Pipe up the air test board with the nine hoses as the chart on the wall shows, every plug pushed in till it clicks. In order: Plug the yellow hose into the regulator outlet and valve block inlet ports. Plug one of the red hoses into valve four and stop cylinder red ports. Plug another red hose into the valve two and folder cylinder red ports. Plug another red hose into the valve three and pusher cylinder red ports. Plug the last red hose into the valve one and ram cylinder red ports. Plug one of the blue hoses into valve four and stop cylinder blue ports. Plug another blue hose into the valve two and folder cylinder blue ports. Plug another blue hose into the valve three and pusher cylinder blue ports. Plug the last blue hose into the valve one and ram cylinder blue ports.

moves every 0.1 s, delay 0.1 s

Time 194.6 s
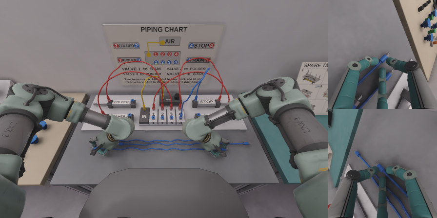C550 R565661322567574500426567499021t500482647i516509647m484509646e579571319 L416661324433574501426433502021t500519647i516491646m484491647e402572315 E500550

R500505499t500504500i496498500m503498500 L500505499t500496500i497502500m504502500
R500503499t500505500i495497500m504498500 L500503499t500495500i496503500
R500503499t500505500m504498500 L500503498t500495500m504502500
Rt500505500i496498500m504498500 Lt500495500i496501500m504501500
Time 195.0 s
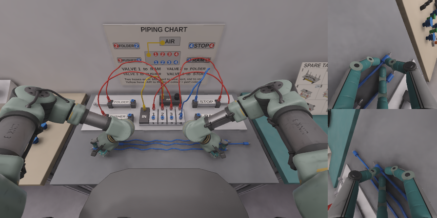C550 R565663322567574500426567500011t500486647i512506646m487506646e578573319 L416663324433574501426433501011t500514647i513494646m488494646e403574315 E500550

R500502499t500505500i496499500m504499501 L501502499t500495500i496501501m504501501
Rt500500499i496499501 Lt500500499i496500501
R501500499t500499499i496499500m504499500 L500500499t500501499i496501500m504501500
R501496499i495498500m505499500 L500496499t500500499i495501500m505501500
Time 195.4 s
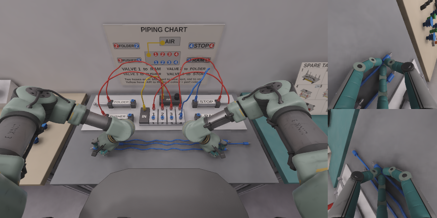C550 R565663322567574501426567500007t500486647i509503647m490504647e578573319 L416663324433574501426433502007t500514647i510497647m491497647e403574315 E500550

R501489499i494498500m506499500 L499489499i494501500m506501500
R500479499500500502500i493498499 L500479499500500498500
R498470499500500505500i496499498m508497498 L502470498500500495500
R497465498500500508500t500503499i491496495m508497496 L504465498500500492500t500492497i487506492m513507492
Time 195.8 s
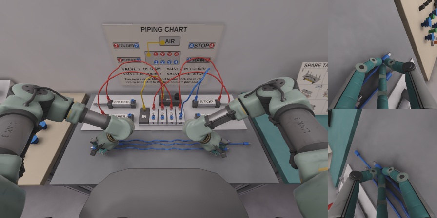C550 R565660321566575501425566500006t500486646i508504649m490504649e579570319 L416660324434575501425434502006t500514647i510496649m491496649e402572314 E500550

R496465498500500509500t500512495i480490487m519490488 L505465498500500491500t500497500i495501498m505502498
R495470499500500509500t500504500i495499498m504499498 L506470499500500491500t500496500
R495477499500500508500t500499500i493499497m506499497 L505477499500500492500t500499499i492502496m508502496
R497486499t500508496i479492487m521492488 L504486500t500495497i486505492m514506492
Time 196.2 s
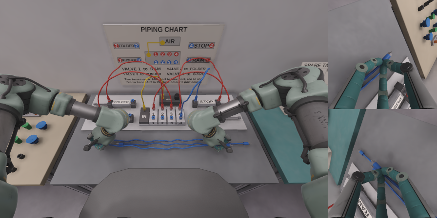C550 R563648322557582501418557500002t500491645i509501648m491502648e586560318 L418649324443582501418443502003t500509646i510497649m492497649e395561313 E500550

R498493499t500519487i466484472m533484473 Lt500494497i485506492m515507492
Rt500524483i461481463m538481464e504504498 L501497499t500496499i487504494m512505494
Ri462482464m537483465 Li487504494m513505494
Rt500521485m536483466 Lt500496498i486505493m514505493
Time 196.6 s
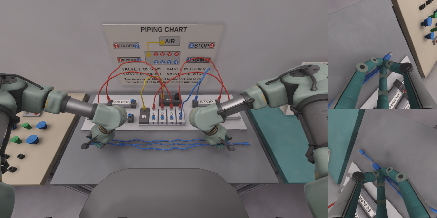C550 R562647321556583501417556499000t500494643i507500647m494500647e588558318 L419647324444583501417444502001t500508645i509498648m492498648e394560312 E500550

Lt500495497i485505492m515506492
Lt500494497i483506491m516506491
Lt500493497i482507490m517507490
Lt500492496i481507489m518508489
